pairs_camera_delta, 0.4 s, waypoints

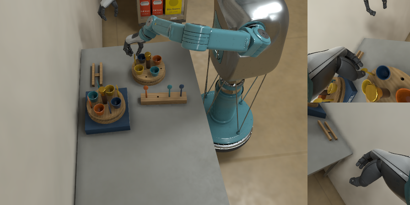R -238 -470 1619, 2 58 81, -90 36 -23, 44, tips 15 17 125, 21 76 126, 5 76 125. L -95 -243 1454, -3 63 78, 97 20 -12, 14, tips 15 -32 124, 21 -61 125, 4 -62 126. Base. Camera 1170, -2 -59 -81

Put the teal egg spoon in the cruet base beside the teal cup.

R: position x=+0 y=+0 z=+0 grip=+1 thumb thumb_x=+0 thumb_y=+0 thumb_z=+0 index index_x=+0 index_y=+0 index_z=+0 middle middle_x=+0 middle_y=+0 middle_z=+1 | L: position x=+33 y=+15 z=-41 rotation rx=+1.0 ry=+9.7 rz=+12.1 grip=-1 thumb thumb_x=+0 thumb_y=+1 thumb_z=+0 index index_x=+0 index_y=+1 index_z=+0 middle middle_x=+1 middle_y=+0 middle_z=+0
